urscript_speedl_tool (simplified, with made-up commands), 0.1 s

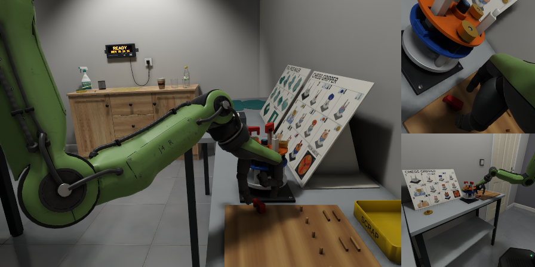R 114 301 549, 4 99 -13, 94 1 33, 28, tips 15 17 124, 15 76 125, 6 43 74, -10 41 66. Base. Camera 352, -1 27 96, 100 5 0

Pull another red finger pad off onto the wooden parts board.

speedl(in_tool([-0.011, 0.008, -0.197, 0.02, 0.06, 0.23]), a=5)
rq_move(180)
set_thumb([0.000, 0.000, 0.000])
set_index([0.000, 0.000, 0.000])
set_middle([0.000, 0.000, 0.000])
set_ring([0.000, 0.000, 0.000])
set_base([0.000, 0.000, 0.00])
